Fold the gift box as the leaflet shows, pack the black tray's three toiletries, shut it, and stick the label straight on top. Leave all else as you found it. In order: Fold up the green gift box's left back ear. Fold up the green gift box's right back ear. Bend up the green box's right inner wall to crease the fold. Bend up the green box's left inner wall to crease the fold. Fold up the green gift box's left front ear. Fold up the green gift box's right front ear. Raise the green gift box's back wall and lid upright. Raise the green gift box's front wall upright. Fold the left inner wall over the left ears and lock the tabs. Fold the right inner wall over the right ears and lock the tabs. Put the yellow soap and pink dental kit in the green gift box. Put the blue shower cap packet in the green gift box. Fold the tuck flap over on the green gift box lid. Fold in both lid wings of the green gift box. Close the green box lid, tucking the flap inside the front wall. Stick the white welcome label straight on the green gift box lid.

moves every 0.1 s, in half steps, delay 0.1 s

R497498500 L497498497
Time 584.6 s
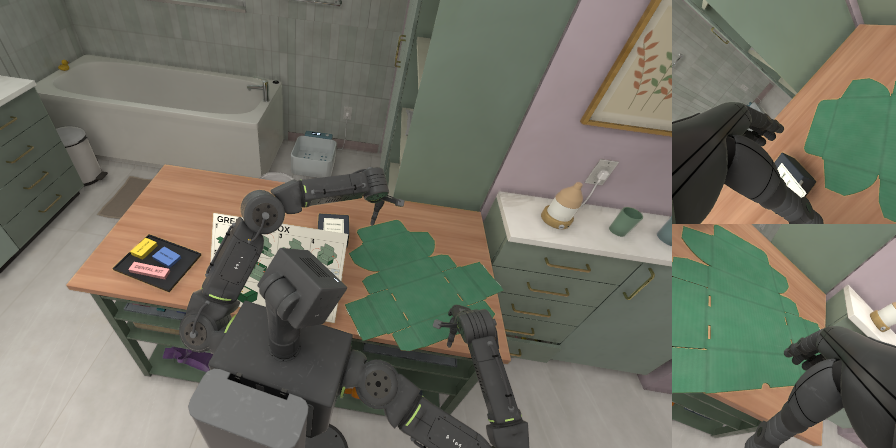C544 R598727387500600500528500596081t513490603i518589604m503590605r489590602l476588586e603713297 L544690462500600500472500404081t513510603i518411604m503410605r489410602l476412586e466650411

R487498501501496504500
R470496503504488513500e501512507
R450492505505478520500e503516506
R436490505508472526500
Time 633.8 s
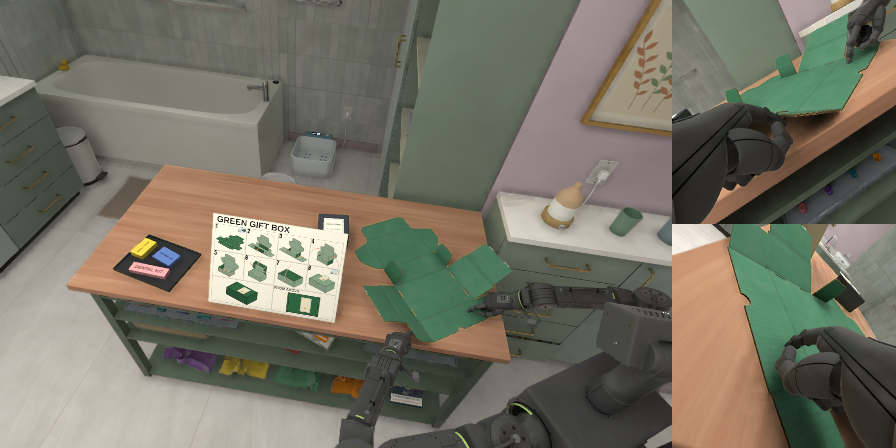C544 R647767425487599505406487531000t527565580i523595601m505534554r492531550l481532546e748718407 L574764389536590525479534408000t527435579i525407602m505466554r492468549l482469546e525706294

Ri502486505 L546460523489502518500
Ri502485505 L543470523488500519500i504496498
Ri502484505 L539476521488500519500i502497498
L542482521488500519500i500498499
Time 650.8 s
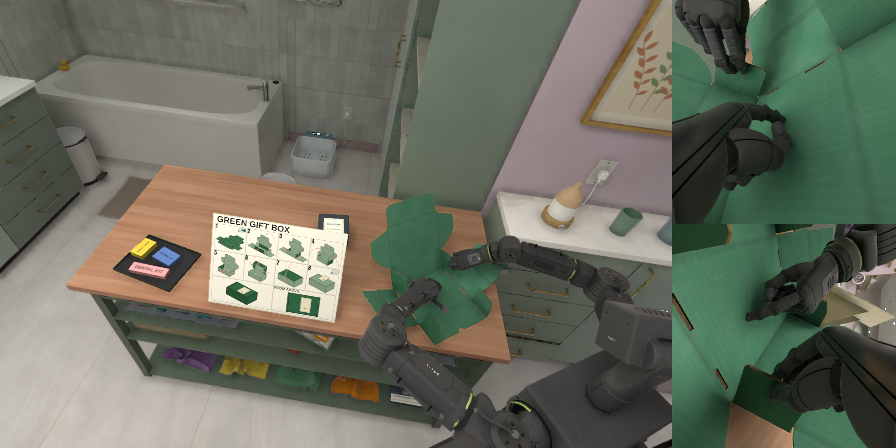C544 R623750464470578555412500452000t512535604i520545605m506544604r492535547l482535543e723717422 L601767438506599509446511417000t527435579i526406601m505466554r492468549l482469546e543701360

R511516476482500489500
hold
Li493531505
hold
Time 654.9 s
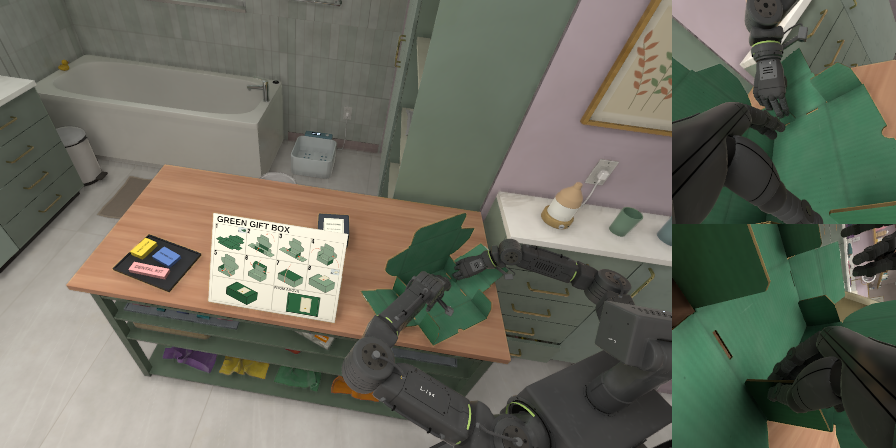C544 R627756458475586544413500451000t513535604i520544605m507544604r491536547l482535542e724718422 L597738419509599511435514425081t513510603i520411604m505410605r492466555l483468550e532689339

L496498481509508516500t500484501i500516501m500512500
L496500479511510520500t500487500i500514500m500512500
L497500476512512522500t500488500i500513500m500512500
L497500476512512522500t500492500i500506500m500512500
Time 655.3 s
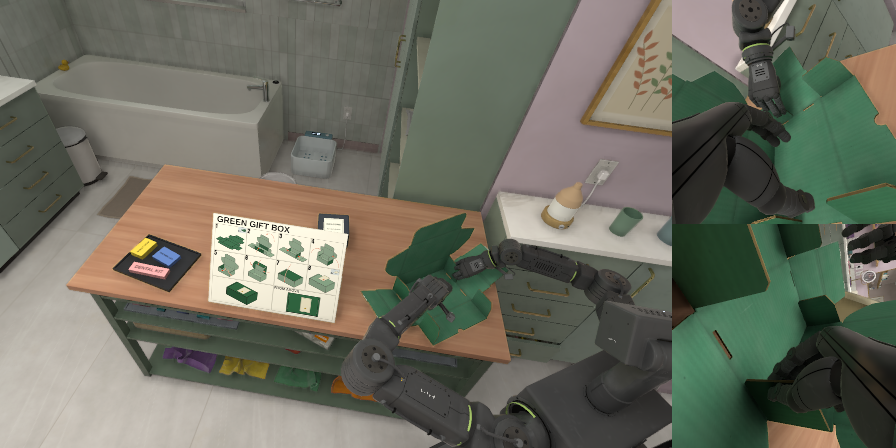C544 R627756458475586544413500451000t513535604i520544605m507544604r491536547l482535542e724718422 L596737416499599517430511429054t513494604i520429605m505424605r492466555l483468550e531688338

L494500476513512523500t500493500i500505500m500511500
L494500476513512523500t500494500m500501500
L495502477513512523500t501483497i499508499m500504499r500500498l500499499
L497504476513510520500t500501500i499500500m500501500r500500501l500499500
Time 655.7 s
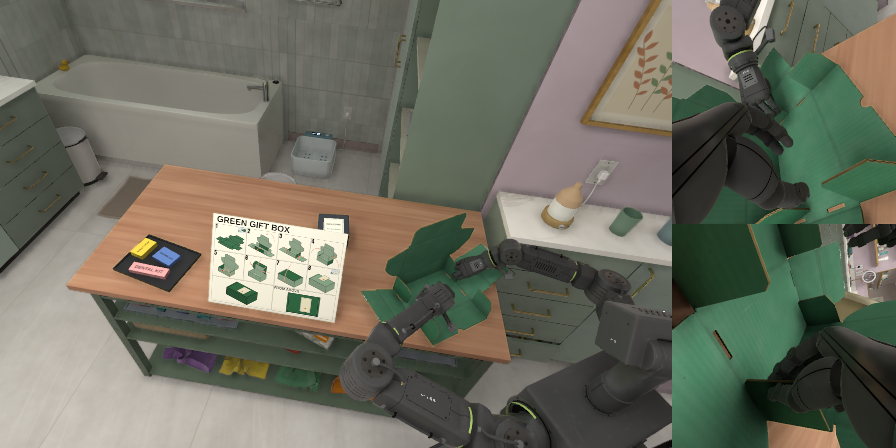C544 R627756458475586544413500451000t513535604i520544605m507544604r491536547l482535542e724718422 L595737412487596526424507436037t513485604i520436605m505434605r492466555l483468550e530687335

L498506477515510522500t501490498i499506499m500509498r500500499l500500499
Rt510535478m497486493 L496508479516512520500t499507501i500498500m500501500r500500501l500500501
L499512482516512520500i501499501e496500490
L499518484518512519500
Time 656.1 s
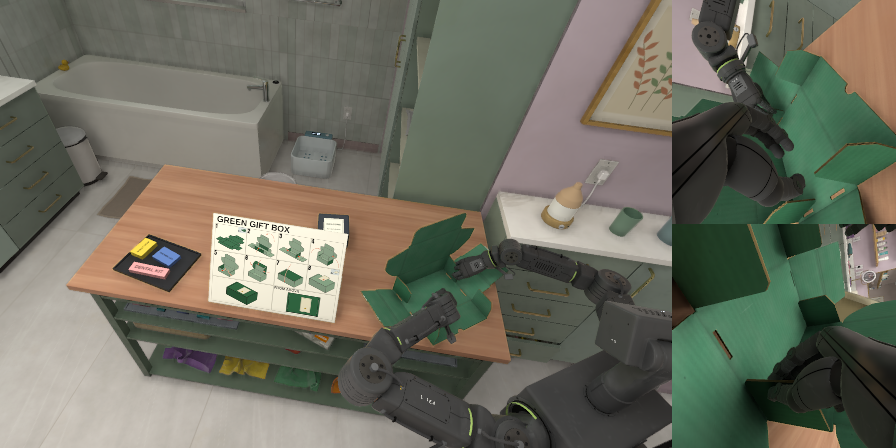C544 R627756458475586544413500451000t513535604i520545605m506544604r491536547l482535542e724718422 L594738408476590536419502442028t513479604i519439605m505439604r492466555l482467550e529687332

Rm499488494 L500524489519510518500m500499501
L502526490519510515500
L503524492517510512500
Rm497487493 L502518493514508509500
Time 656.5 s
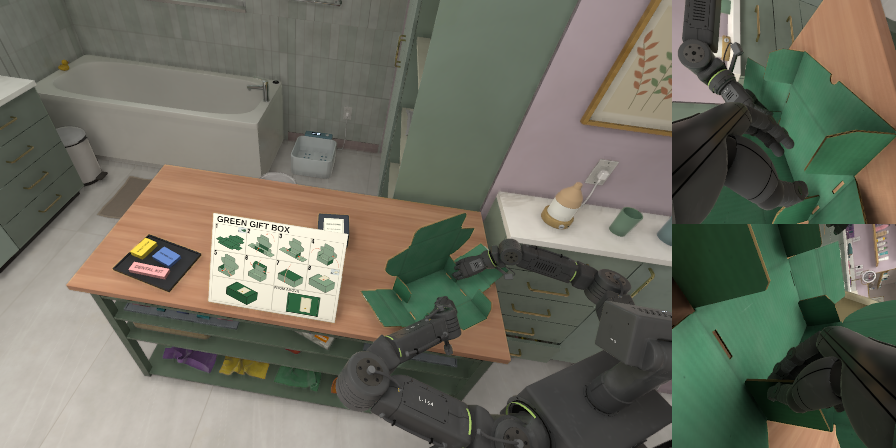C544 R627756459475586544413500451000t514535605i520544605m508544604r491536547l482535542e724718422 L593742407470582548415500447035t512484604i520437606m505436605r492466555l482467550e528689331

L502512496
hold
hold
Rt509534478m500488494
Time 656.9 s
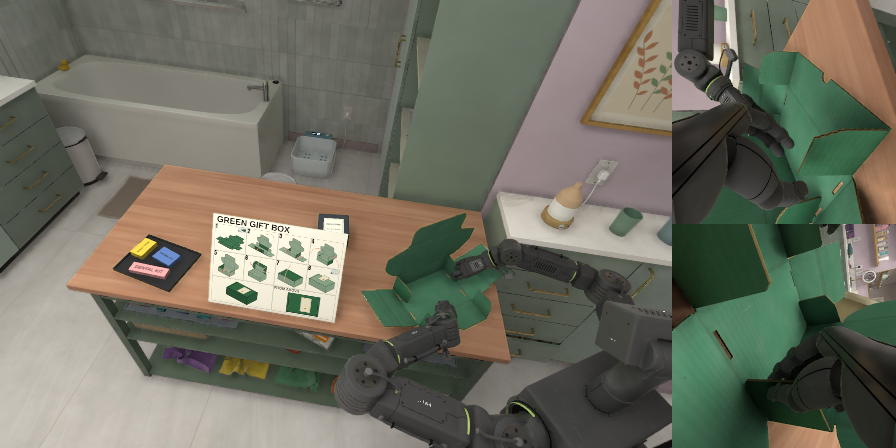C544 R627756458476586544413500451000t514535604i520545605m504544604r491536547l482535542e724718422 L594744406469579553414500450035t512484604i520437606m505437605r492466555l482467550e528692330

hold
L499502499t500497500i500505500m500503500
Ri495483491m502489495 L499510499501502501500t500495500i500507500m500505500
L496520498504504502500m500505500
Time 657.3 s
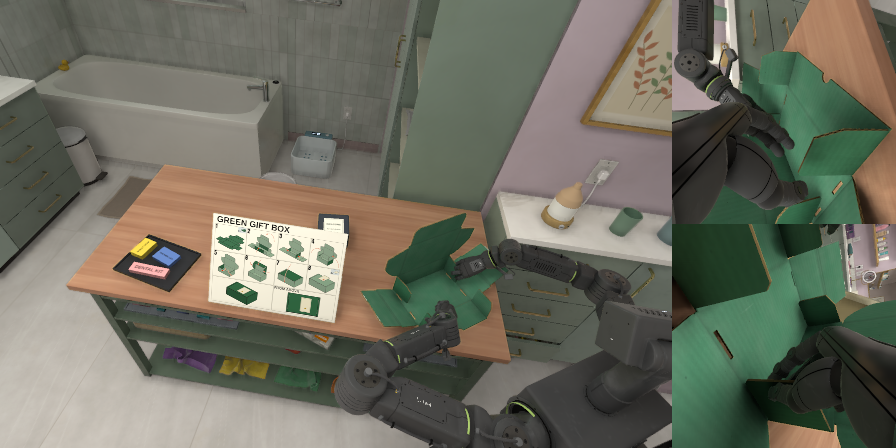C544 R628756458476586544413500451000t513535604i520545605m502544605r491536547l482535542e724718422 L594744406469579553414500450032t512483604i520439606m505438605r492466555l482467550e528692330

L494526497504504502500t500496500i500507499m500505500
Rt508534479m500487493 L494528497504504502500t500496500i500507499m500505500
L494524497504504502500i500506500m500505500
R500510500 L496518498t500496500i500505500m500505500
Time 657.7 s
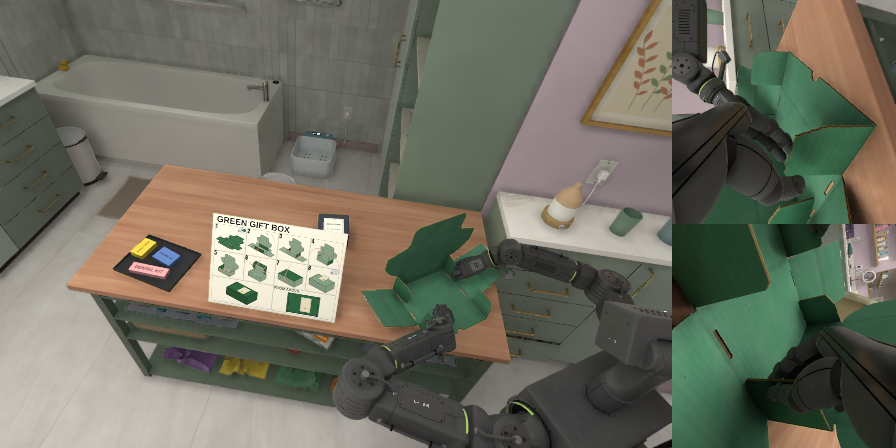C544 R627756459476586544413500451000t514535604i520545605m506545605r491536547l482535542e724718422 L593749406469577556412500452019t512478604i520448605m505444605r492466555l482467550e527696329

L496510498t500496500i500505500m500505500
Rm497486492 L499504499500502500500t500496500i500506500m500505500
Lt500496500i500505500m500506500
Lt500496500i499505500m500506500
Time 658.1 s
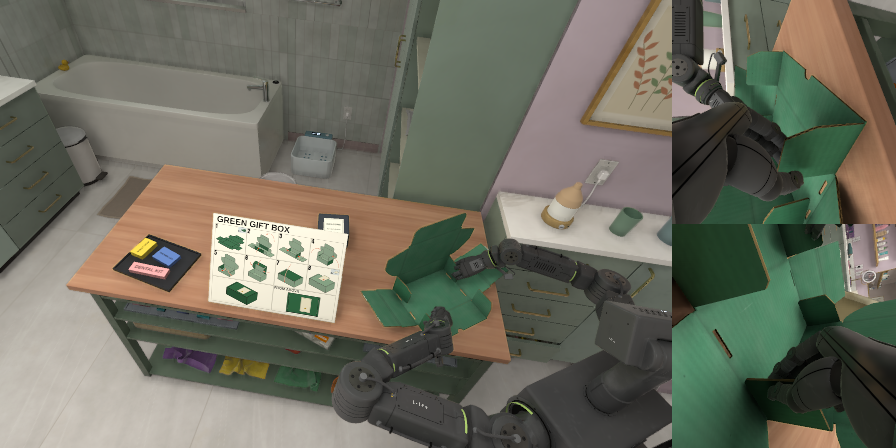C544 R627756459475586544413500451000t514535604i521545605m506545605r491536547l482535542e724718422 L592751406470576557412500453009t512474604i521454606m505450606r492466555l482467550e527698328

Rm499487492 L494500497t500496500m500506500
L490500495t500496500m500505500
L492500494t500495500
Lt501493498i499506498m500503498
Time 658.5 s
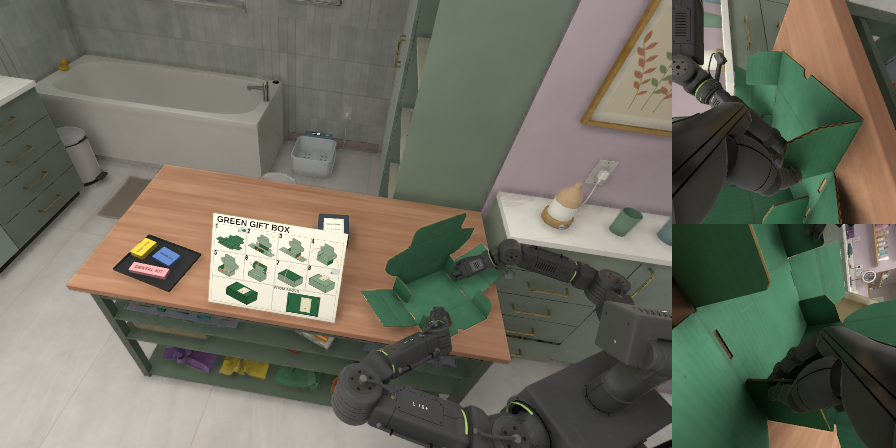C544 R628756459476586544413500451000t514535604i520545605m505545605r491536547l482535542e724718422 L591751405470577557412500453001t513470605i520457606m505457606r492466555l482467550e526698327

Lt502479491i497513495m499509494r500500498l500500498
Lt505468481i494519490m498515489
Lt505466479i493519490m498516489r500500497l501500498
L500500500t505464478i491519489m498516490l501500498
L496502504493500498500t505465479i492520489r500500498
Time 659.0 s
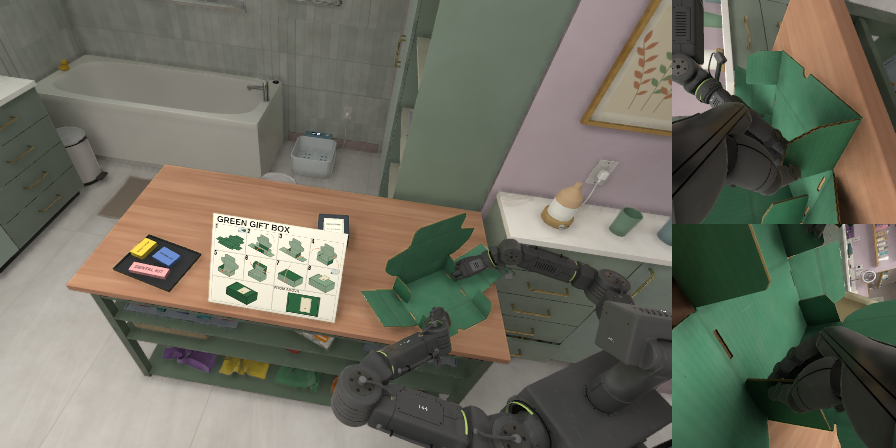C544 R627756459476586544413500451000t514536604i520545605m505545605r491536547l482535542e724718422 L591751405470577557412500453000t513468604i521459605m505459604r492466553l482467548e526698327

L493502512486500494500r500500498l500500498
L488500522476500489500r500500498l500500498e509460519
L483500529469500485500e513448523
L480500535464498482500r500500498l500500498
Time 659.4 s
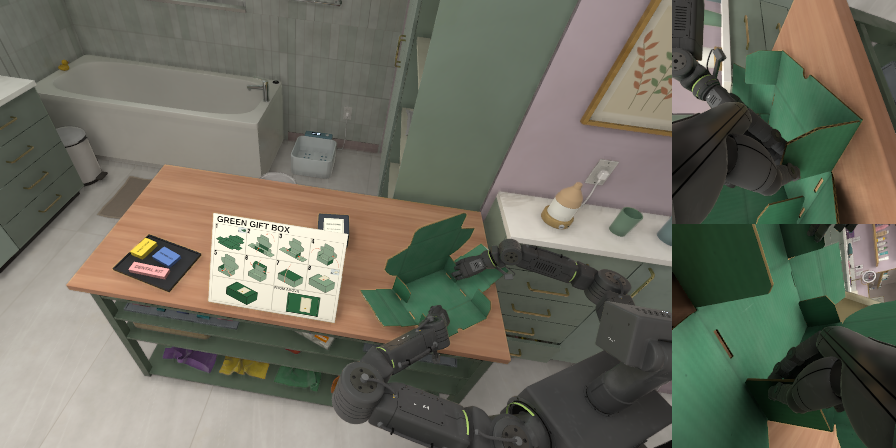C544 R627756458476586544413500451000t514536604i520545605m505545605r491536547l482535542e724718422 L590751407473582551411500454000t512468604i520459605m505459604r492466551l482467546e527694328

L479502539462498480500
Rt507533480i495482490m499487493 L474506543465498480500
L474510543469500482500m499515491r499499498l500499499
L476514539476500486500
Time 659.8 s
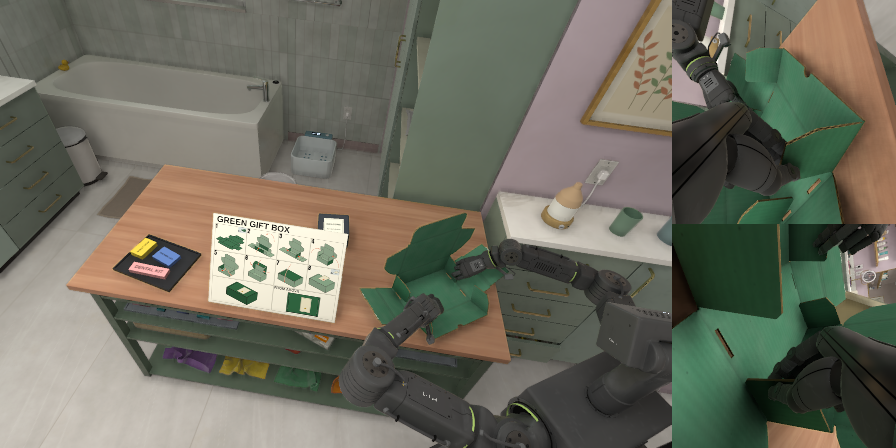C544 R628756458475586544413500451000t514536604i520545605m505545605r491536547l482535542e724718422 L588750412483593531412499453000t512468604i520459605m505459604r492466549l482467544e530686333

L481516532483500491500
L488516519e506510521
Le503502509
L496512504
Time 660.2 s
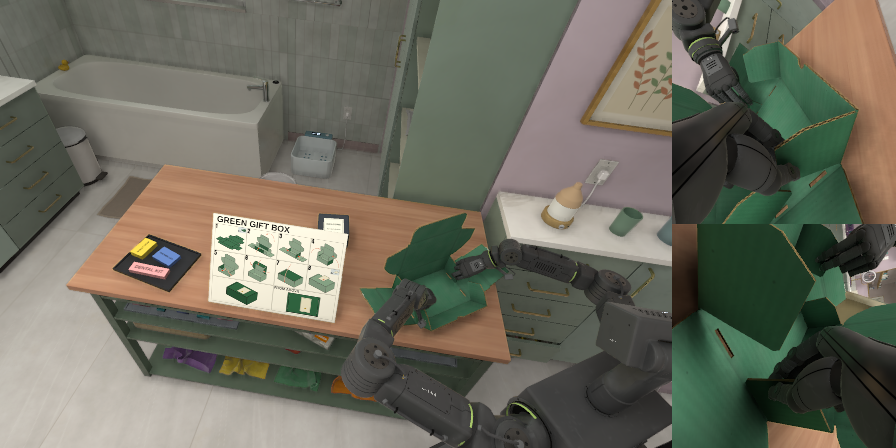C544 R628756458476586544413500451000t513536604i520545605m506545605r491536547l482535542e724718422 L585750417489597520412500453000t512468604i520459605m505458605r491465548l482466544e531688338

hold
hold
L497510500
L496510501
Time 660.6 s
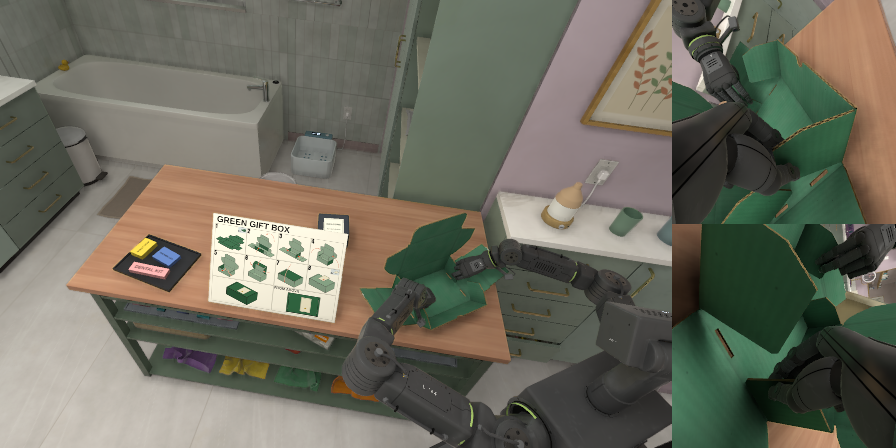C544 R628756458475586544413500451000t513536604i520545605m506545605r491536547l482535542e724718422 L585750418489597520412500453000t512468604i520459605m505458605r491465548l482466544e532688339

L491518514506502503500
L484528526510506505500
L480538535
L479544533
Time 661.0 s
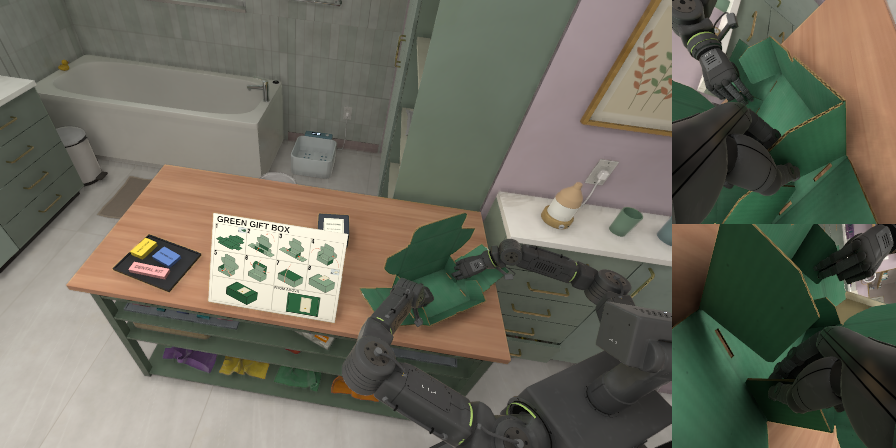C544 R628756458475586544413500451000t513536604i520545605m506545605r491536547l482535542e724718422 L583752421489597524411501455000t512468604i520459605m505458605r491465548l482466544e532689339

L482550531
L485552525501500501500
L490540515t506465479i492520489m498516489r500499499l500499499
L494532505i493519489m498517488r500499499
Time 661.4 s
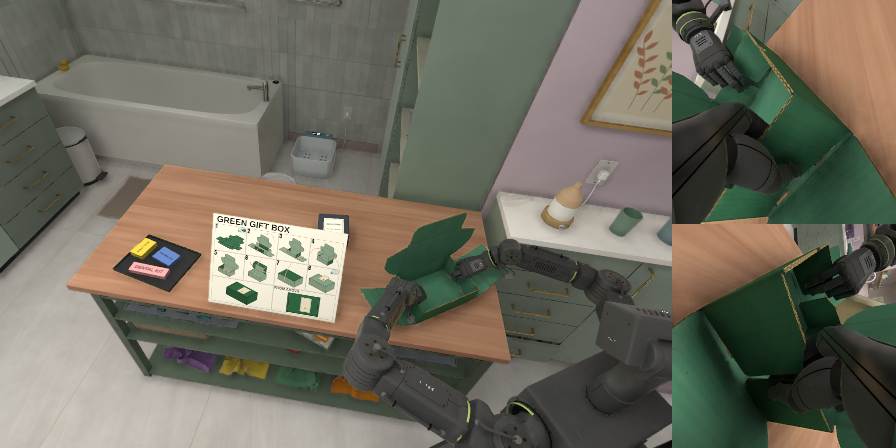C544 R628756458476586544413500451000t513536604i520545605m506545605r491536547l482535542e724718422 L580758426489596524411501455000t515468604i520459605m505458605r491465547l482466544e533694343

hold
hold
R500510500511502506500
R500512500525504512500
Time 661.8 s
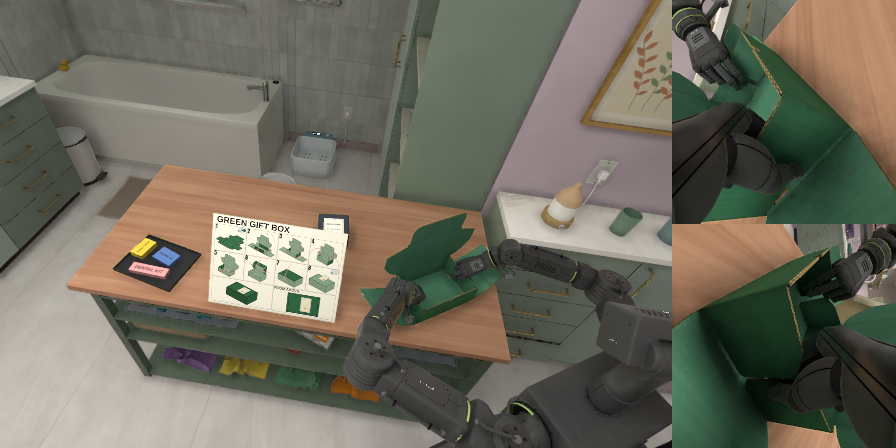C544 R628756458475586545413500451000t513536604i520545605m506545605r491536547l482535542e724718422 L580759427488596524410500456000t515468604i520459605m506459605r490464546l481465543e533695344

R500512497533504515500 L496520498
R500512497535504517500
R501512499536504518500
R500512497535504520500
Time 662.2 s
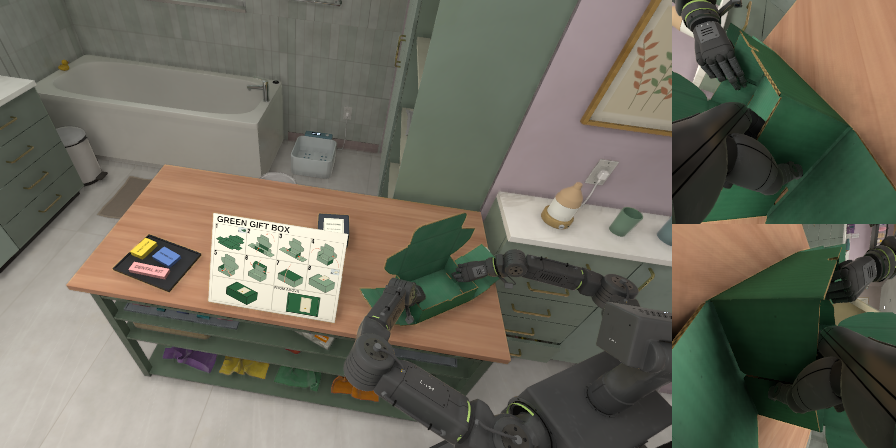C544 R628757458469572562411501454000t513536604i520545605m506545605r491536547l482535542e729720419 L580759427488596525410500456000t515468604i520459605m506459605r490464546l481465543e533695344

R500512500531502515500m498485491
R499510501524502511500e513518488 Lt502472486i495515493m498513492
R499510501 Lt500490497i498505498m499505498
R501512501508500503500t504533480i496485493m498484490 Lt500501500i500499500m500499500
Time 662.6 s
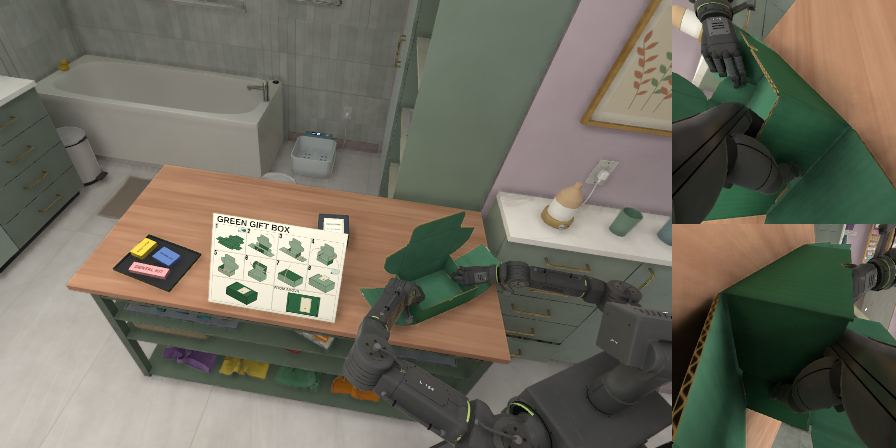C544 R627756458464559573410500456000t514535604i520545605m506545605r491536547l482535542e733723416 L580760427488596524410500456000t516468604i520459605m506459605r490464546l481465543e533695344

Lt500501500
Lt500501500i500498500m500498500r500500501
Lt500501499i500497500m500497500
Lt499504499i500492500m500492500r500500503l500500501
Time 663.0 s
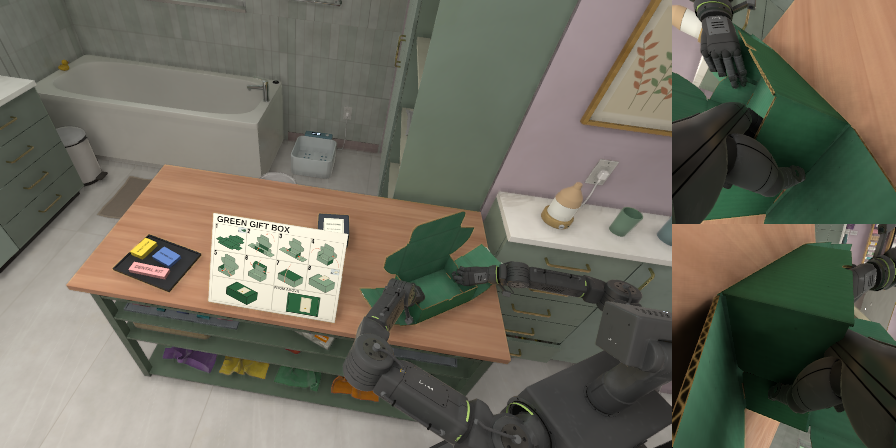C544 R627756458464558573410500456000t513535604i522545605m505545605r491536547l482535542e733723416 L580760427488596525410500456002t516472605i520457605m505457605r490464545l481465542e533695344

Lt498510499i500487500m500487500r501501504l500501503
Lt497512500i500486500m500486500r501502509l501503504
Lt498507500l501501504
Lt499501500r501501510l502502503
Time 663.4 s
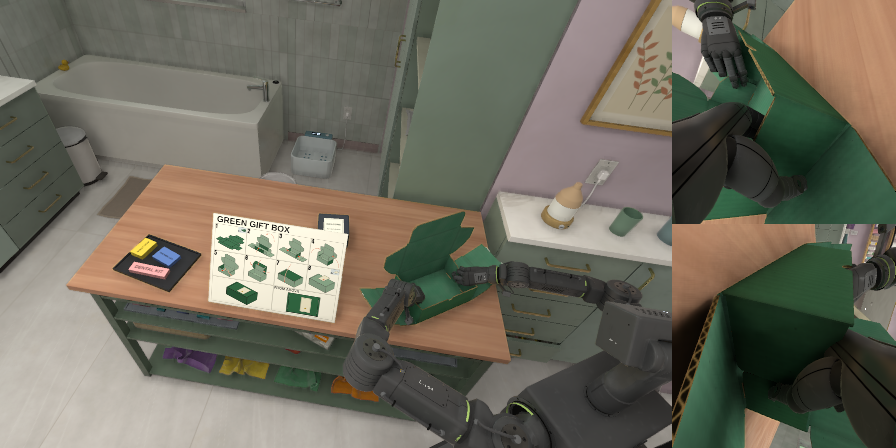C544 R627756458464558573410500456000t513535604i522545605m505545605r491536547l482535542e733723416 L580760427488596526410501456025t514482604i520444605m505444605r491465546l481467545e533695344

Ri494484492m499485490 Lr501500513l501501502
L500516497r501500513l501501502
L500504497494500500500r501499513
L502486496492500497500r500498512e504488504
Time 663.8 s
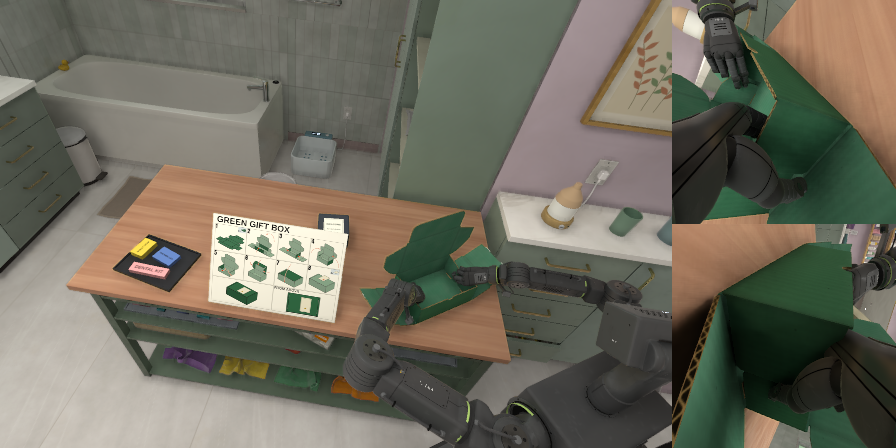C544 R627756458464558573410500456000t513535604i521545605m505545605r491536547l482535542e733723416 L580759427488596526410501455027t513481604i520441605m505441605r492467553l482468548e533695344

L504454493487500495500r500498510l500500501
L507422490485500492500r500498507l500499501
L509404489485500492500r500500498
L507412490485500492500r500500494
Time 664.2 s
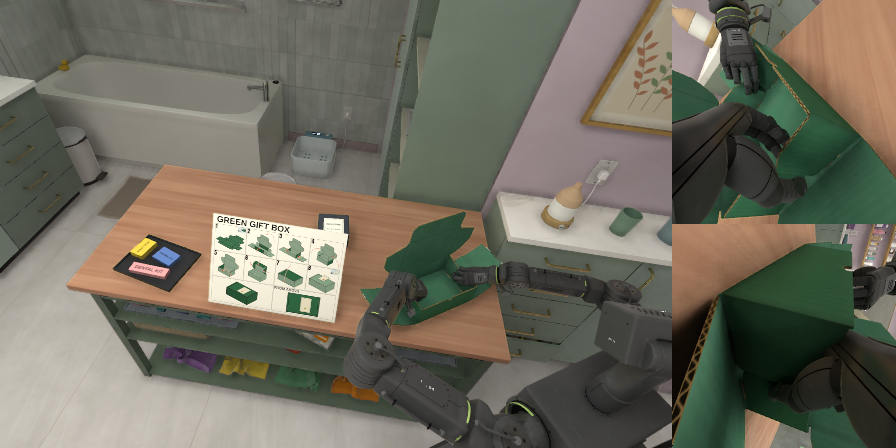C544 R627756458464558573410500456000t513535604i521545605m506545605r491536547l482535542e734723416 L580750425491598519410500455027t513481604i520441605m505441605r492465564l482468549e533692343

L506442495
L504472499494502497500r500501495
Lr500501497
hold
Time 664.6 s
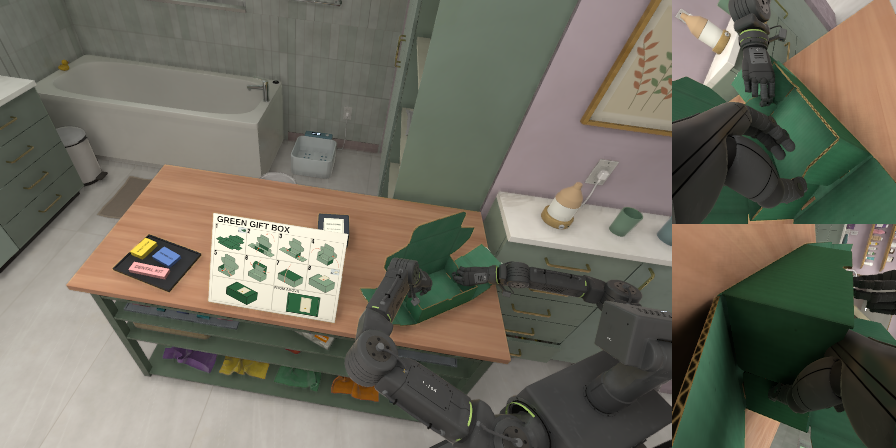C544 R627756458464558573410500456000t513535604i521545605m506545605r491536547l482535542e734723416 L581740424494599513410500456027t513481604i520441605m505441605r492466557l482467550e533688343

hold
hold
hold
hold
L503502500
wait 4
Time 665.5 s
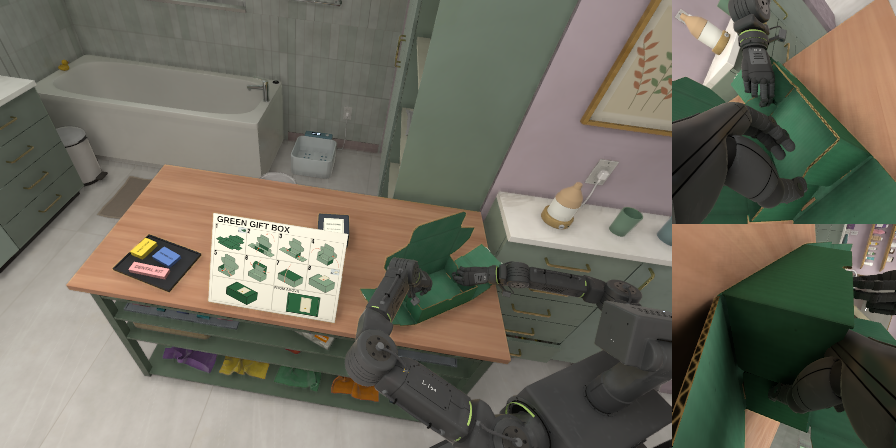C544 R627756458464558573410500456000t513535604i521545605m506545605r491536547l482535542e734723416 L581740424494599513410500456027t513481604i520441605m505441605r492466556l482467550e534688343

Lt499503501i500496501m500498500
Lt499512502i499486502m500490502r500503509l501502505
Lt499522501i498476501m499480502r498490533l501500522
Lt500525498i498476498m498475500r497463545l497480539
Lt501519497i498483496m498478498r497448537l493451533
Lr499456516l492448516
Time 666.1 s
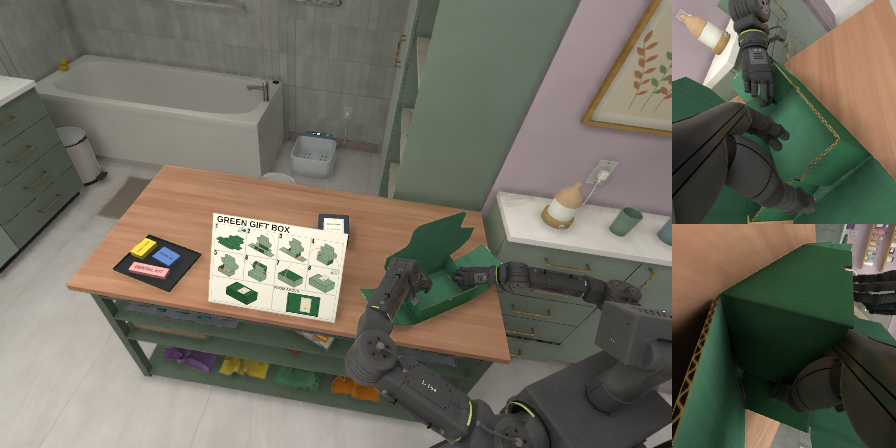C544 R627756458464558573410500456000t513535604i521545605m506545605r491536547l482535542e734723416 L581740424494599513410501456066t512500606i519418607m505423607r490459587l483468572e534688343

Lr501474501l497466500
Lt500502500r501488498l500486496
Ll501495498
L499500499500498500500t500495501i501500500m500502500r500499499l501503502
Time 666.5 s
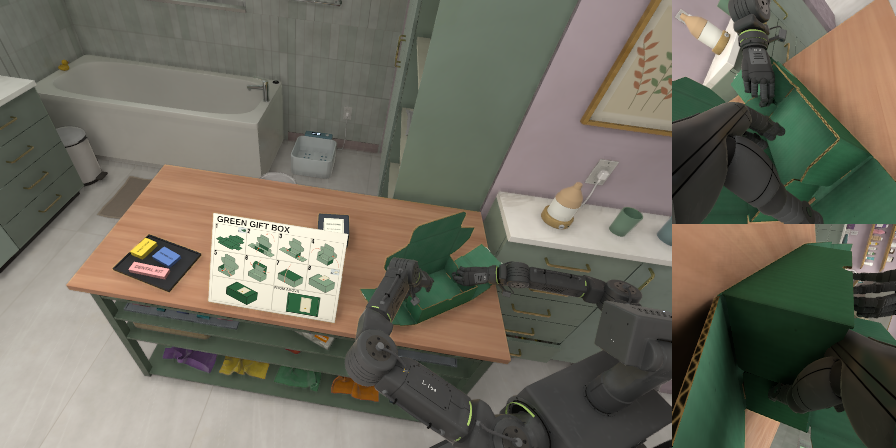C544 R627756458464558573410500456000t513535604i521545605m506545605r491536547l482535542e734723416 L581740424494599513410501456081t513510603i517414605m503410605r490413603l476417588e534688343

L483500491501492499500t500487501i500505500m500508500r500507500l501509504e493496484
L461498479503484494500t500484501i500510500m500513500r500511500e480500455
L437498468505476490500t500487500m500512500r500511500l500509502e471508434
L422498461507472488500t500488500m500512500r500511500l500511501e466520417
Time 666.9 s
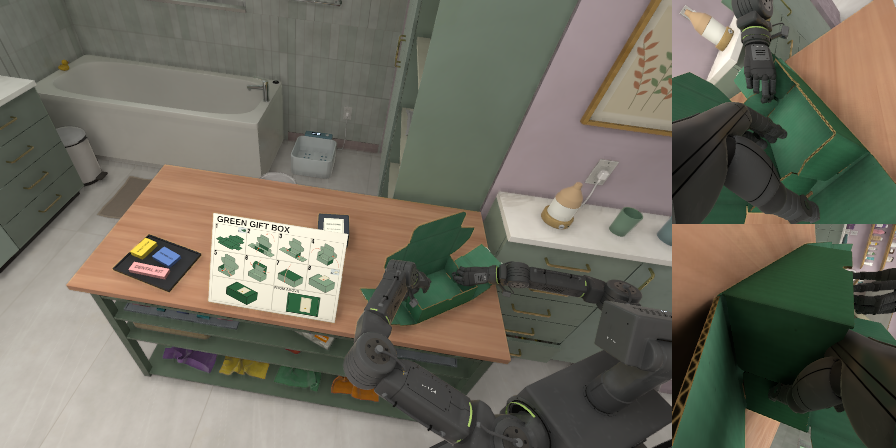C544 R627756458464558573410500456000t513535604i521545605m506545605r491536547l482535542e734723416 L578740423495599514412502452068t513500604i517420607m503417605r490417602l477422591e532688340

L414498457507470488500t500486500i500505499m500512500r500511500l500512500e469522411
L412500456507468488500t500492500i500510500m500512500r500511500l500510500e475524411
L414498457507466488500t500495500i500511500m500512500r500512500l500505500
L414498457507466488500t500497500i500511500m500505500r500507500l500503500
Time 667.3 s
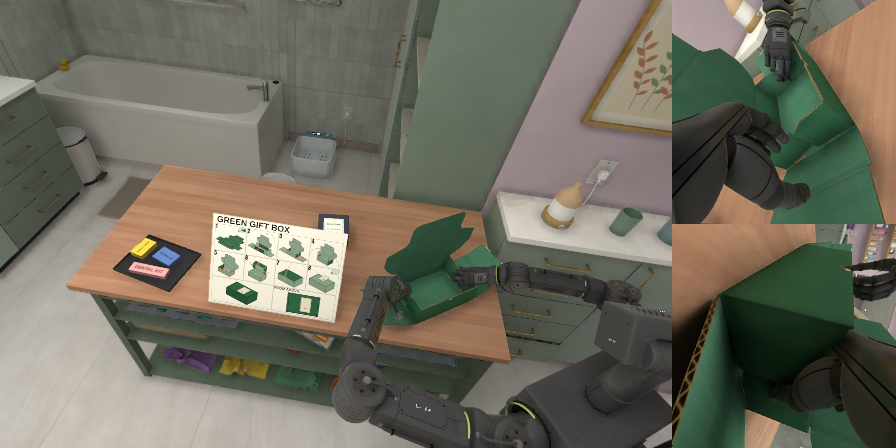C544 R627756458464558573410500456000t513535604i521545605m506545605r491536547l482535542e734723416 L563740416500598518423511437042t513485604i517429606m503432605r490431602l477436592e526692324

L415498459509468486500i500505500m500505500r500505500
L415498459508468485500t500497500i500505500m500503500r500503500
L416498460507468488500t500499500m500501500
L418502462507468488500t501488497i500509498m500503499
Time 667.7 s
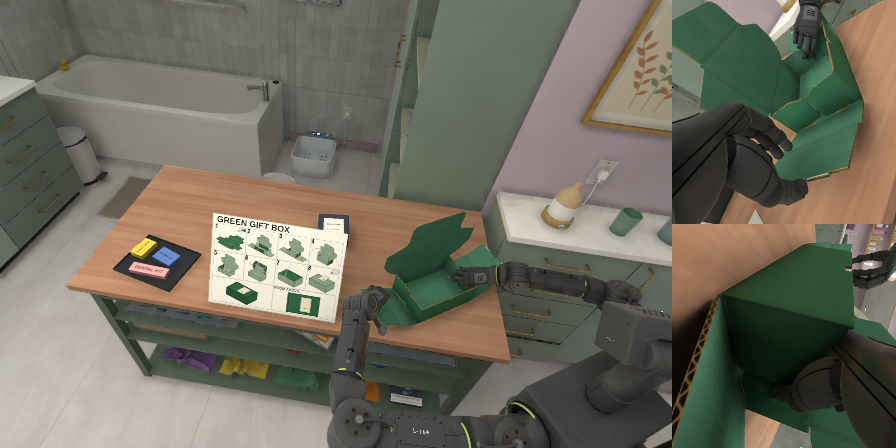C544 R627756458464558573410500456000t513535604i521545605m506545605r491536547l482535542e734723416 L547740408505597524439522423031t513482605i517439606m504440605r490439602l477439592e524697308

L428522466506470489500t500499500i500502500m500501500
L443550474505474490500t500490498i500505499m500503500
L467576485503484494500t499504502i500496501m500500501
L489592494t499503501
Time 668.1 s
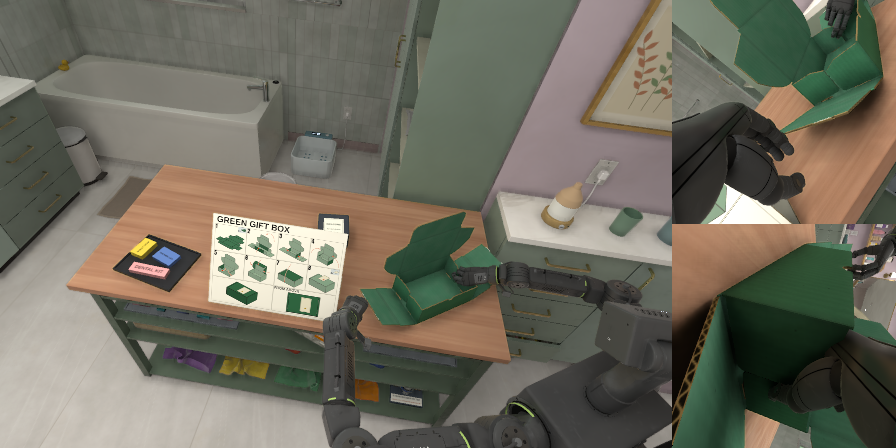C544 R627756458464558573410500456000t513535604i521545605m506545605r491536547l482535542e734723416 L534743402507595529457529415021t513477604i517444605m504442605r490440602l477439592e525702297

L503586500500498500500
Re502512496 L507570502m500499500e498506518
L507542502
L504518502
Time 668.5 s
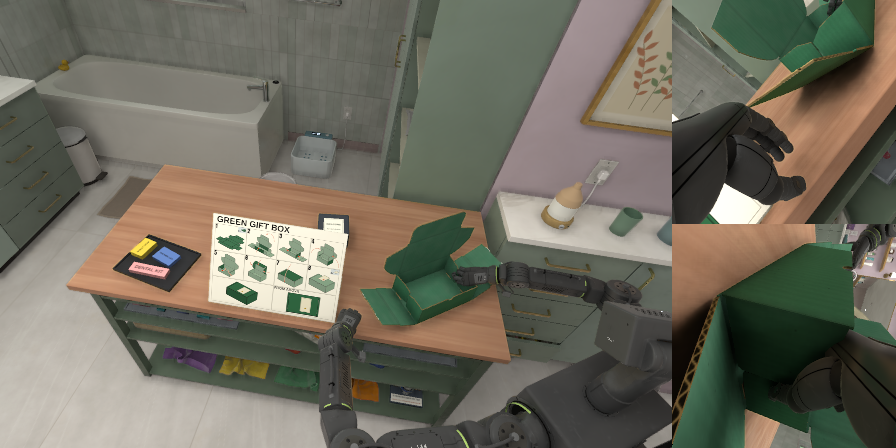C544 R627756458464558573410500456000t513535604i521545605m506545605r491536547l482535542e734723416 L532759401508595530460530413026t512479605i517441606m504442606r490440602l477439592e525705298

hold
hold
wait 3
L504496502
hold
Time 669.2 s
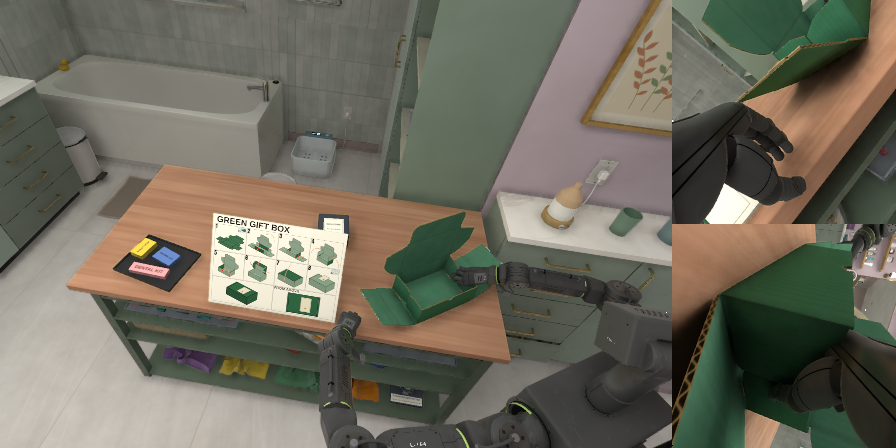C544 R627756458464558573410500456000t513535604i521545605m506545605r491536547l482535542e734723416 L532761401507595530460530413026t512480605i517441606m503441605r490440602l477439592e525705299

hold
hold
L515498508501500499500
L529496514504500499500
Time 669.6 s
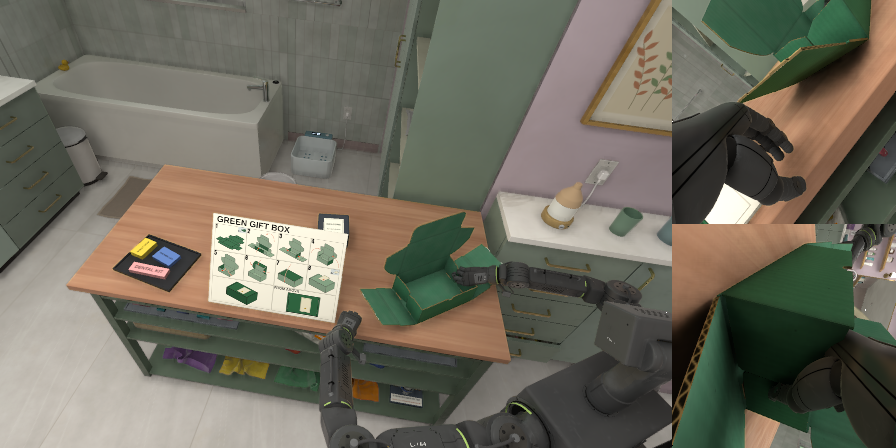C544 R627756458464558573410500456000t513535604i521545605m506545605r491536547l482535542e734723416 L533761402507595530460530413026t512480605i517441606m503441605r490440602l477439592e524705299

L545492521506502497500
L551484526506504497500
L551472526509508495500
L549460529511514495500t500502500i500498500m500498500r500499500l500499500
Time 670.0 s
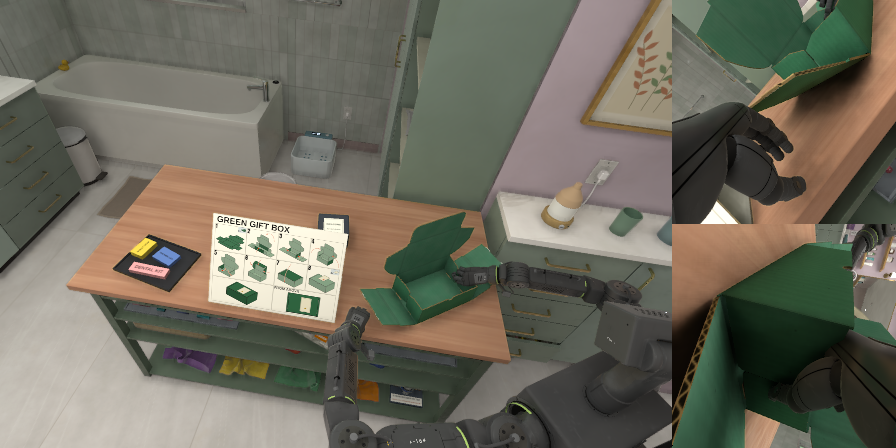C544 R627756458464558573410500456000t513535604i521545605m506545605r491536547l482535542e734723416 L540759406510594533459534415026t512480605i517441606m503441605r490440602l477439592e524704301

L554452534513520493500t500508500i500493500m500493500r500493500l500493500
L562450540513524493500t500513500i500487500m500487500r500488500l500487500
L568452543513526493500r500489500l500489500e500498550
L571454546514526492500i500492500e500500552
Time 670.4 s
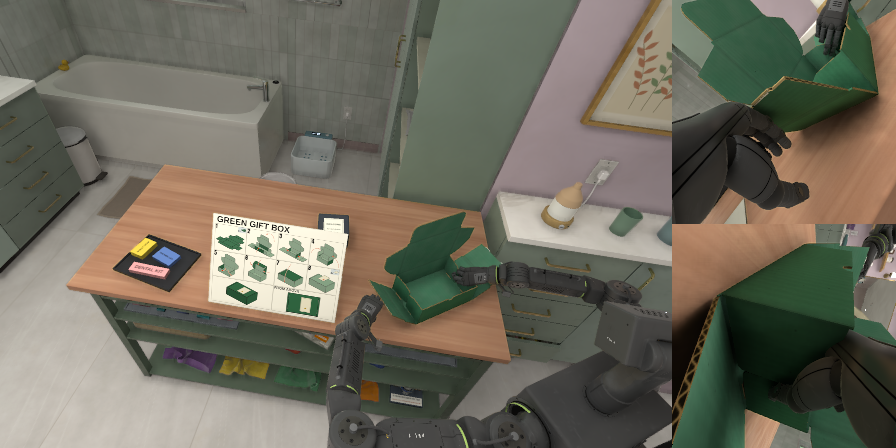C544 R627756458464558573410500456000t513535604i521545605m506545605r491536547l482535542e734723416 L550751412518591538451542424043t512488605i517432606m503432606r490432603l477429592e524704306

Re502512496 L572458548515528489500i500497500e502512558
Re502510496 L576462546515530489500i500500499m500498500e504528560
L584468537515530489500i500501500e507540554
L584472523515528489500e507546540
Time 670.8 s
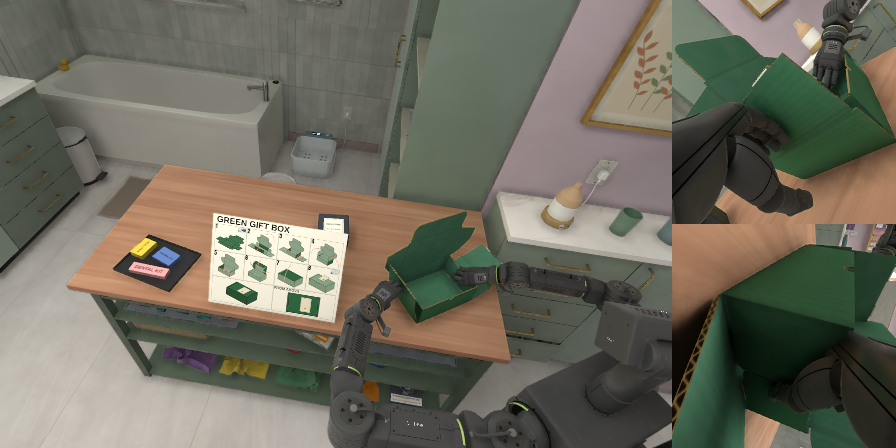C544 R627756458464558573410500456000t513535604i521545605m506545605r491536547l482535542e734723416 L564743421530586542441551438052t512493605i517428605m503428605r490428603l477426592e524706316

L561482509512518492500e506540524
L531490504i501498500m500501500
hold
Li501495500
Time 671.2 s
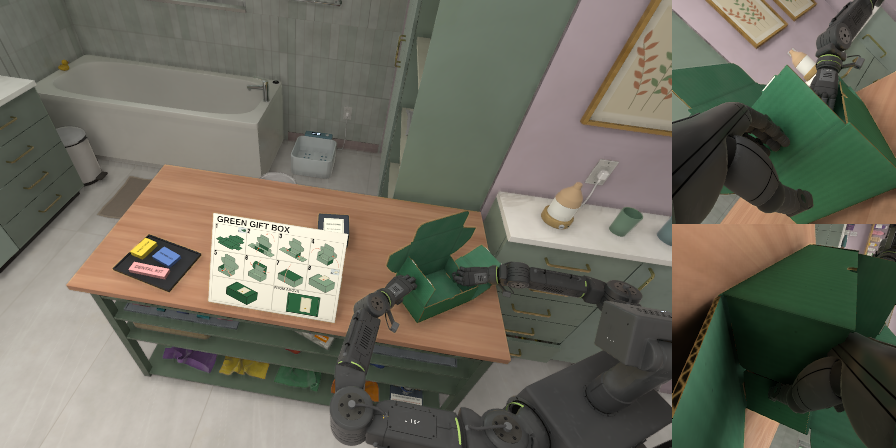C544 R627756458464558573410500455000t513535604i521545605m506544605r491536547l482535542e734723416 L574740423538582543437557447051t512493605i517432606m503427606r490428603l477426592e525712322

hold
L506502500i502494500
L517508506501504499500i502493500
L529514514503508497500e508528523
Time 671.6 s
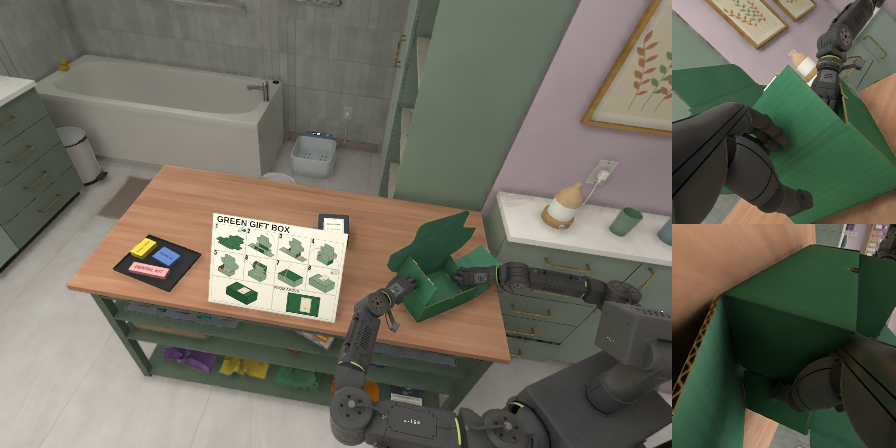C544 R627756458464558573410500455000t513535604i521545605m506544605r491536547l482535542e734723416 L574740423539581544437558447051t512493605i517431605m503428606r490428603l477426592e525712322

L535526520504510496500i502492499e512542530
L536534521504510496500e516554532
L529540519503510497500i501492499e516548529
L522544515501510499500e515536527
